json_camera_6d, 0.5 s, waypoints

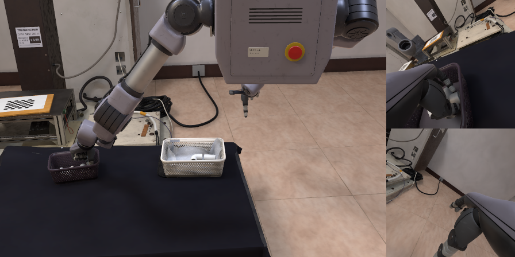R 235 -100 1985, 3 74 67, 6 -67 74, 96, tips 15 -12 123, 26 105 124, 5 106 125, -16 106 122, -40 102 103. L -409 146 1727, 2 90 44, 56 35 -75, 16, tips 15 -25 124, 22 -66 126, 5 -45 63, -12 -43 56, -28 -40 51. Base. Camera 1210, -2 -90 -44
{"right": {"position": [0.235, -0.100, 1.985], "rotation": [-0.998, -0.013, 0.066, 0.058, -0.667, 0.742], "gripper": 0.096, "thumb": [0.015, -0.012, 0.123], "index": [0.026, 0.105, 0.124], "middle": [0.005, 0.106, 0.125], "ring": [-0.016, 0.106, 0.122], "little": [-0.040, 0.102, 0.103]}, "left": {"position": [-0.409, 0.146, 1.727], "rotation": [0.827, -0.262, 0.497, 0.561, 0.352, -0.749], "gripper": 0.016, "thumb": [0.015, -0.025, 0.124], "index": [0.022, -0.066, 0.126], "middle": [0.005, -0.045, 0.063], "ring": [-0.012, -0.043, 0.056], "little": [-0.028, -0.040, 0.051]}, "base": [0.000, 0.000, 0.000]}

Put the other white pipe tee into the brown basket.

{"right": {"position": [0.234, -0.100, 1.985], "rotation": [-0.998, -0.013, 0.066, 0.058, -0.667, 0.742], "gripper": 0.096, "thumb": [0.015, -0.012, 0.123], "index": [0.026, 0.105, 0.124], "middle": [0.005, 0.106, 0.125], "ring": [-0.016, 0.106, 0.122], "little": [-0.040, 0.102, 0.103]}, "left": {"position": [-0.409, 0.081, 1.695], "rotation": [0.828, -0.262, 0.496, 0.561, 0.352, -0.750], "gripper": 0.024, "thumb": [0.015, -0.019, 0.124], "index": [0.023, -0.073, 0.126], "middle": [0.005, -0.043, 0.074], "ring": [-0.011, -0.040, 0.065], "little": [-0.027, -0.038, 0.059]}, "base": [0.000, 0.000, 0.000]}
